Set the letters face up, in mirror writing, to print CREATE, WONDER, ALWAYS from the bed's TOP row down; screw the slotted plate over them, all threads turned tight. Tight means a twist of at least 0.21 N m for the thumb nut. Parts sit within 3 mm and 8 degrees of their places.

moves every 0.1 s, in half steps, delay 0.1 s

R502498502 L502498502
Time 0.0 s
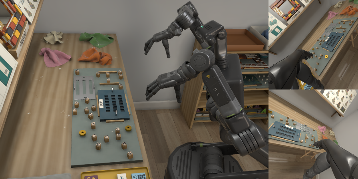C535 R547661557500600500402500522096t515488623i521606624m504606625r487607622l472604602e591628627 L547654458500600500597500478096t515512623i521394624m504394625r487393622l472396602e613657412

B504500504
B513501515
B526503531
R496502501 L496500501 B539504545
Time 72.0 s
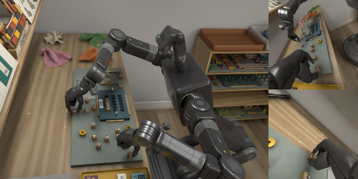C535 R450712496500600500402500481006t515531625i515561625m506543574r490541566l479539559e492656579 L518706434500600500553500415018t515477624i515430625m506457574r490460566l478461559e599683394

R504450503500498500500m500500497r500500497l501500497
R507438505500486500500m500500497r500500497l501501498
R512438512500472500500m500500497l501501498e505480529
R519450520498452500500m500500497r500500497l500500498e501492553
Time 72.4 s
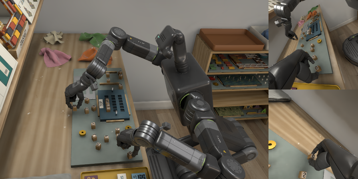C535 R451704496500600500403500478004t515533624i516561625m507543570r490540562l479540556e493653580 L518706434500600500553500415018t515477624i515430625m506457574r490460566l478461559e599683394

R528458527498434500500m500500497l500500498e500504571
R535478535500418500500m500500497r500501497l500500498e496524581
R536490537500410500500
R538498537500404498500m500500497r500501498l500501498
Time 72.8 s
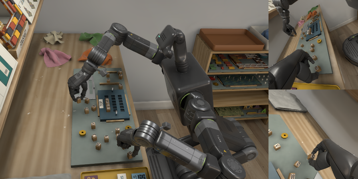C535 R456696501500600500420500440004t515533624i516561625m507544566r490540559l479540553e493653593 L518706435500600500553500415018t515477624i515430625m506457574r490460566l478461559e599682394

R538498537500402498500
R540498536500402500500m500501498r500501498
R540500538500402500500e490550512
R540500538500402498500e490542496
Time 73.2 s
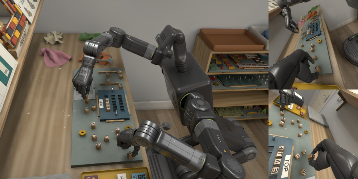C535 R463696508500600500474500403005t515533624i516561625m507544563r490542557l478541551e491665604 L518706435500600500553500415018t515477624i515430625m506457574r490460566l478461559e599682394

R538498537500402498500e489536482
R540498536500402498500e487528467
R540500538500400498500e487522459
R540500538502400498500e490512454
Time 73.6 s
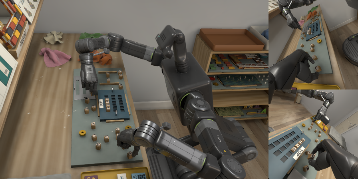C535 R471696515499600499540500408005t515533624i516561625m507545563r490542556l478541551e489672602 L518706435500600500553500415018t515477624i515430625m506457574r490460566l478461559e599683394

R540498538502402500500e492506452
R542498536502402500500e493502450
R540498538502402498500e497484457
R535500535504412499500e502466466
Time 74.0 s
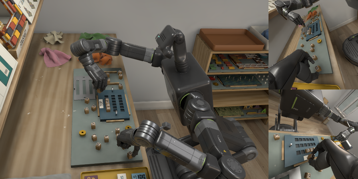C535 R478696522499600499589500455005t515533624i516561625m507545563r490542556l478541551e488674594 L518706434500600500553500415018t515477624i515430625m506457574r490460566l478461559e599683394

R531500532502422500500e508448479
R526510525502440500500e508456487
R519522518502458498500e505476493
R510536510502478498500e500500498
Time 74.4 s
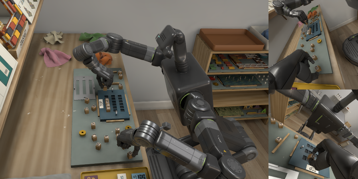C535 R484697528500600499600500507005t515533624i516561625m507545563r490542556l478541551e489666591 L518706434500600500553500415018t515477624i515430625m506457574r490460566l478461559e599682394

R503542505
R500536502
R502526502
R504514503
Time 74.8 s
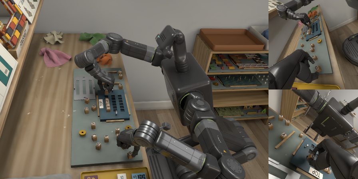C535 R485705529501600500599499517005t515533624i516561625m507545563r490542556l478541551e489667591 L518706435500600500553500415018t515477624i515430625m506457574r490460566l478461559e599683394

hold
hold
hold
R500498500
R500500500
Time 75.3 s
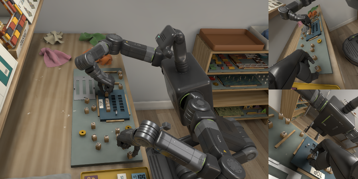C535 R485707529501600500599499517005t515533624i516561625m507545563r490542556l478541551e488668591 L518706434500600500553500415018t515477624i515430625m506457574r490460566l478461559e599683394

R500502500
R502504502
R502506502
R502508502
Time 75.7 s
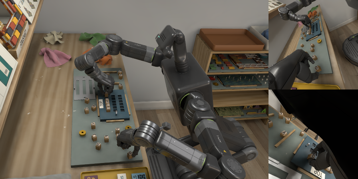C535 R485708529501600500599499517005t515533624i516561625m507545563r490542556l478541551e488669591 L518706434500600500553500415018t515477624i515430625m506457574r490460566l478461559e599683394

R502506502
R502502502500502502500
hold
Rt502511497r500501500
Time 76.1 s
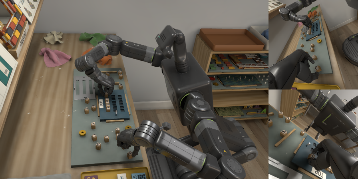C535 R485709529500600500599500516005t515533624i516561625m507545563r490542556l478541551e488670591 L518706434500600500553500415018t515477624i515430625m506457574r490460566l478461559e599683394

hold
R502500502t501506498i501494498
Rt499500500i500500501r500499500
R502502502t500499500i500501500
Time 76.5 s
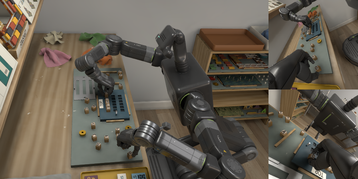C535 R485709529500600500599500516005t515532624i516561625m507545563r490543556l478541551e488670591 L518706434500600500553500415018t515477624i515430625m506457574r490460566l478461559e599683394

R502500502t500498500i500501500
R502496502t500498500i500502499
R502490502t500497500i500503500
R502478502t500494500i500507500m500500503r500500503l500499501
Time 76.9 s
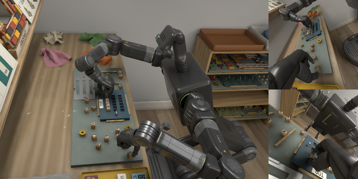C535 R485709529500600500599500516009t515530624i516563625m507545563r490542556l478541551e488670591 L518706435500600500553500415018t515477624i515430625m506457574r490460566l478461559e599683394

R502462500t500494500m500500506r500499504l501498505e505478495
R490450496500508500500r500497505e504472487
R471446489500520500500i499502500m499500506r500499506l500499503e506470479
R439468475500542500500t500499500m499499505l500500502e502488468
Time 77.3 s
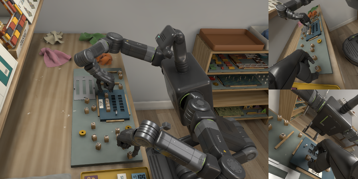C535 R484702528500600500599500513018t515524624i516570625m507544569r490540561l479539556e489666590 L518706435500600500553500415018t515477624i515430625m506457574r490460566l478461559e599683394

R403496461498566500500m500499504r500501503l500500502e498502453
R397526460500572500500m500500503r500500502l501499502e495518450
R416540467500558500500l500500502e497524461
R451536481500536502500l500500502
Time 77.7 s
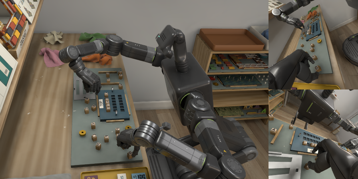C535 R466702520501600500596499471018t515524624i515571625m506543573r490540565l479539558e489665583 L518706434500600500553500415018t515477624i515430625m506457574r490460566l478461559e599682394

R479520492m500500501
hold
hold
hold
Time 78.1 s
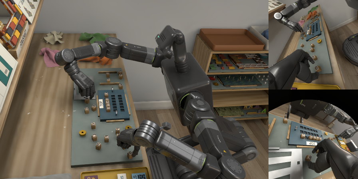C535 R462706518500600500592500461018t515524624i515571625m506543574r490540566l478539559e488668580 L518706435500600500553500415018t515477624i515430625m506457574r490460566l478461559e599683394

R502516502t500502500i500497500
R504532503t500504500i500495500
R504532503t500504500
R504518503t500504500i500495500
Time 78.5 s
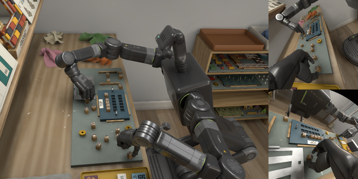C535 R462710518500600500592500461014t515526624i515568625m506543574r490540566l478539559e488670581 L518706434500600500553500415018t515477624i515430625m506457574r490460566l478461559e599683394

Rt500504500i500495500
Ri500495500
R502498502t500503500i501495500
Rt500503500i501495500
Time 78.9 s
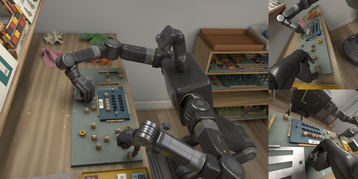C535 R462712518500600500592500461008t515530624i515562626m506543574r490540566l478539559e488671581 L518706434500600500553500415018t515477624i515430625m506457574r490460566l478461559e599683394

Rt500501500i500498500
R502494502t500504499i500495498m500500499
R502474502t501509497i501491496m500500497r500501498l501501498
R504450503500502500500t501513496i502488495r500500497
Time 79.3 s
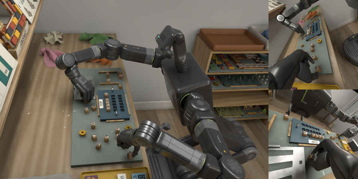C535 R462711518500600500592500461006t515531624i516560625m506544574r490540566l478539559e488671581 L518706434500600500553500415018t515477624i515430625m506457574r490460566l478461559e599683394

R508438501500512500500i502489496m500500497l501500497e508464501
R513442504500528500500m500500497r500500497l500500498
R517450507500550502500m500500497r500500497l500500498
R523462508500568500500m500500497l500500498
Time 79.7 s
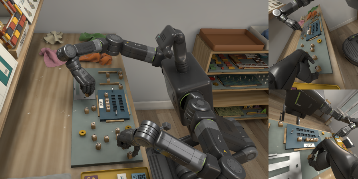C535 R463700519500600500586500449005t515531624i516559625m506544570r491540562l479540556e489665583 L518706434500600500553500415018t515477624i515430625m506457574r490460566l478461559e599682394

R529476509500586500500m500500497r500500497l500501498e519480609
R535490508498596500500e530470615
R537498509498602500500m500500497r499501497l500501498
R537498509498602500500
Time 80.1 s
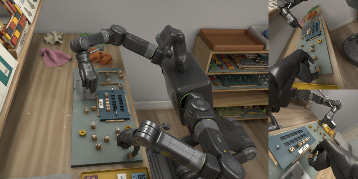C535 R469696520500600501543501410005t515532624i516560625m507544567r491540559l479541554e492660603 L518706435500600500553500415018t515477624i515430625m506457574r490460566l478461559e599682394

R535498508498600502500t502512497m500500497l500501498e553440568
R533498508498596502500e559424547
R531498508498592500500m500501498r500501499l500501498e557416520
R530498505498586500500e555414498
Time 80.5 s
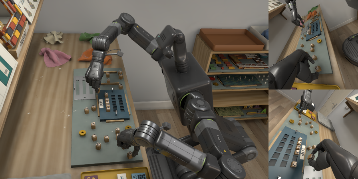C535 R475696521499600500476500403005t515532624i516560625m507544564r490541557l478542552e503649619 L518706435500600500553500415018t515477624i515430625m506457574r490460566l478461559e599683394

R530496505500586500500e557408476
R531498508500588498500r500502499e550418460
R529498507500590500500e526448458
R529498507498586500500e499478457
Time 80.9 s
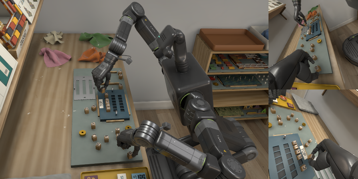C535 R481696522500600501425501434006t516532624i516560625m507545563r490543556l478542551e514631616 L518706434500600500553500415018t515477624i515430625m506457574r490460566l478461559e599683394

R525500506498580500500e482496454
R519508505498562500500e477504457
R516524503500542500500e472514465
R510536502e468528476
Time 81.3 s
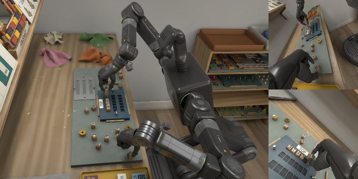C535 R486698523500600500403500477006t516532624i516560625m507545563r490543556l478542551e513629608 L518706434500600500553500415018t515477624i515430625m506457574r490460566l478461559e599682394

R504540503500506500500e472528487
R502538502
R502526502
R502512502
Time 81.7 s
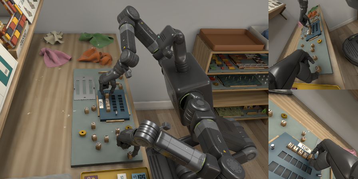C535 R486706523500600500402500483006t516532624i516560625m507545563r490543556l478542551e507633604 L518706435500600500553500415018t515477624i515430625m506457574r490460566l478461559e599683394

R502502502
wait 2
R502500502500502500500
R500500502500504500500
R500502502
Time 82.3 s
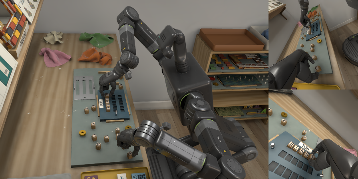C535 R486707523500600500401500483006t516532624i516560625m507545563r490543556l478542551e507634604 L518706435500600500553500415018t515477624i515430625m506457574r490460566l478461559e599683394

R502504502
R502508502
R502508502
hold
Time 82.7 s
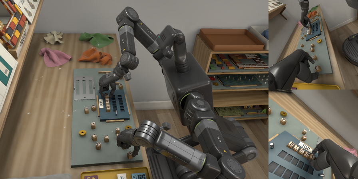C535 R486708523500600500401500484006t516532624i516560625m507545563r490543556l478542551e506634603 L518706435500600500553500415018t515477624i515430625m506457574r490460566l478461559e599683394

hold
hold
R502500502t501506498i501495499
R502502502t500501500i500499500
Rt500499500i500501500
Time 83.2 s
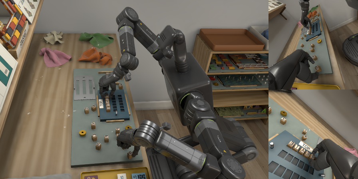C535 R486709523500600500401500484006t516532624i516560625m507545563r490543556l478542551e506635603 L518706435500600500553500415018t515477624i515430625m506457574r490460566l478461559e599683394

Rt500498500i500501499
R502494500t500498500i500502500
R502486500t500497500i500503500
R502470502t500497500
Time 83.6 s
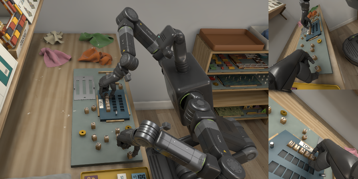C535 R486709523500600500401500484009t515529624i516562625m507545563r490543556l478542551e506635603 L518706435500600500553500415018t515477624i515430625m506457574r490460566l478461559e599683394

R500456502500498500500i499503500m500498503r500498504l500498503
R493448493500488500500i499503500m500500506r500499503l500499503
R483452479500474500500m500500506r500498507l501498506e504498511
R468468460500452500500m500500504r500500504l500500504e488516508
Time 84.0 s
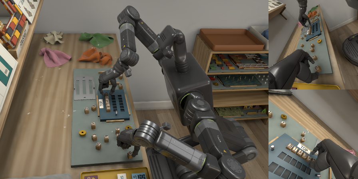C535 R486702523500600500402500481013t515527624i515566625m507544566r490542558l478541553e508633605 L518706435500600500553500415018t515477624i515430625m506457574r490460566l478461559e599683394

R457486446500434500500m500500502r500500504e471538503
R450498438498426500500m500500502r500500502l500500502e460554497
R452502441498428500500m500500502r500500502e459556489
R462514453498442500500e462554485
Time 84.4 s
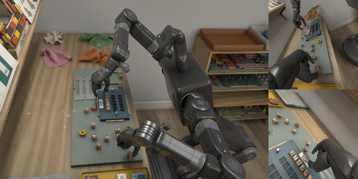C535 R478698512500600501417501444014t515526624i515567625m507544570r490541563l478540557e503639605 L518706434500600500553500416018t515477624i515430625m506457574r490460566l478461559e599683394

R475530467498458502500m499500502r500500502l501500501e470546489
R489538484498476502500m499500502r500499501
R496534497m500500502r500499501
R502522502m500500502l500499501
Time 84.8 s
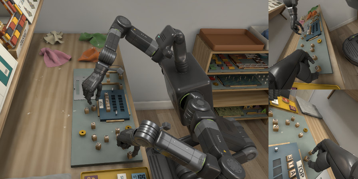C535 R472703505500600500439500421014t515526624i515567625m506544572r490541565l479540559e497648603 L518706434500600500553500415018t515477624i515430625m506457574r490460566l478461559e599682394

hold
hold
hold
R502514500500502500500t500505500i500496500
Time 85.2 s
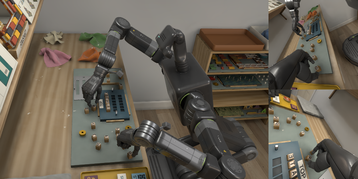C535 R472706505500600500439500421014t515526624i515567625m506544574r490540566l478539559e496649603 L518706435500600500553500415018t515477624i515430625m506457574r490460566l478461559e599683394

R502530500
R502532502i500496500
R502518502t499504500i500496500
Rt500504500i501496500
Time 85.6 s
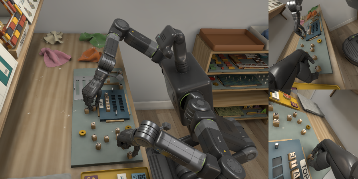C535 R472711505500600500439500421008t515531624i515564625m506544574r490540566l478539559e495651602 L518706434500600500553500415018t515477624i515430625m506457574r490460566l478461559e599683394

Ri501495500
R502498502t501503499i501496499
Rt501508497i501492497m500500498r500500498l501500498
Rt501512496i501488496m500500497r500500497
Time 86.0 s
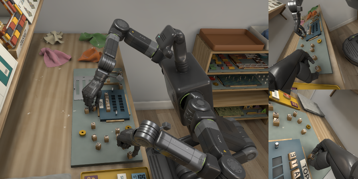C535 R472712505500600500439500421006t515532625i516562626m506544574r490540566l478539559e495652602 L518706435500600500553500415018t515477624i515430625m506457574r490460566l478461559e599682394

R502494502l501501497
R502472502t501512496m500500497r500500497
R503450505500502500500i502488496m500500497r500500497l501500498e512476502
R513438517500514500500m500500497l500500498e521462508
